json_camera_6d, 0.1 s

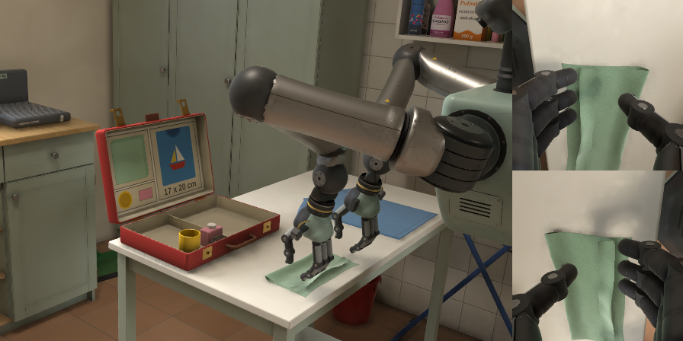R 241 178 1549, -24 88 41, 75 44 -49, 39, tips 0 -29 145, 23 28 146, 0 28 147, -23 28 147. L 103 218 1385, -24 88 41, -76 -44 49, 40, tips 0 30 145, 23 -28 147, 0 -28 147, -23 -28 146. Base. Camera 662, 6 -96 -28
{"right": {"position": [0.241, 0.178, 1.549], "rotation": [0.615, -0.187, 0.766, 0.750, 0.440, -0.495], "gripper": 0.039, "thumb": [0.000, -0.029, 0.145], "index": [0.023, 0.028, 0.146], "middle": [0.000, 0.028, 0.147], "ring": [-0.023, 0.028, 0.147]}, "left": {"position": [0.103, 0.218, 1.385], "rotation": [-0.608, 0.191, -0.771, -0.756, -0.438, 0.488], "gripper": 0.040, "thumb": [0.000, 0.030, 0.145], "index": [0.023, -0.028, 0.147], "middle": [0.000, -0.028, 0.147], "ring": [-0.023, -0.028, 0.146]}, "base": [0.000, 0.000, 0.000]}

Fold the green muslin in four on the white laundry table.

{"right": {"position": [0.241, 0.171, 1.547], "rotation": [0.615, -0.186, 0.766, 0.754, 0.420, -0.504], "gripper": 0.040, "thumb": [0.000, -0.030, 0.145], "index": [0.023, 0.028, 0.146], "middle": [0.000, 0.028, 0.147], "ring": [-0.023, 0.028, 0.147]}, "left": {"position": [0.103, 0.211, 1.383], "rotation": [-0.609, 0.185, -0.772, -0.760, -0.415, 0.500], "gripper": 0.041, "thumb": [0.000, 0.031, 0.145], "index": [0.023, -0.028, 0.147], "middle": [0.000, -0.028, 0.147], "ring": [-0.023, -0.028, 0.146]}, "base": [0.000, 0.000, 0.000]}
